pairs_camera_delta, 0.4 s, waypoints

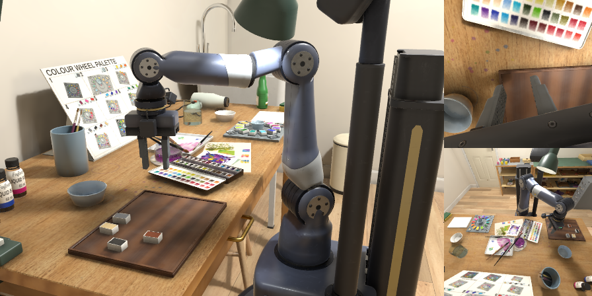R -153 36 901, 2 94 33, 99 1 -10, 37. Base. Camera 402, -1 -95 -32

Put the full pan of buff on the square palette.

position x=-55 y=+56 z=-130 rotation rx=-0.3 ry=+9.8 rz=+3.9 | base forward=+0 left=+0 turn_left=+0.0
